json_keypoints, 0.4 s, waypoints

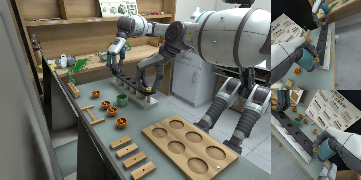R 544 -439 90, 0 0 -100, 97 24 0, 17, tips 17 39 152, 35 75 154, 9 78 154. L 573 -144 92, 1 0 -100, -45 89 0, 17, tips 21 -38 153, 35 -75 155, 8 -76 154. Camera 1020 336 408, -55 -71 -45, -79 62 -2
{"right": {"points": [543.6, -439.7, 210.4, 525.9, -443.7, 90.3, 561.6, -434.7, 90.4], "thumb": [17.2, 38.9, 152.4], "index": [34.8, 74.6, 153.7], "middle": [9.0, 77.6, 153.6]}, "left": {"points": [572.2, -144.0, 211.7, 564.9, -127.4, 91.7, 581.7, -160.5, 91.8], "thumb": [20.7, -38.0, 152.7], "index": [35.3, -75.2, 154.9], "middle": [8.5, -75.8, 153.6]}}

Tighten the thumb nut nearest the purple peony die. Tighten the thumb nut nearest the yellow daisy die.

{"right": {"points": [543.8, -440.2, 211.4, 534.8, -438.3, 91.2, 556.1, -441.4, 91.5], "thumb": [26.6, 67.0, 142.3], "index": [31.8, 63.3, 149.7], "middle": [8.4, 65.8, 148.6]}, "left": {"points": [574.4, -142.2, 212.8, 573.5, -132.0, 92.7, 575.4, -154.4, 92.9], "thumb": [25.3, -65.8, 142.9], "index": [31.4, -59.7, 149.3], "middle": [8.1, -64.2, 148.6]}}
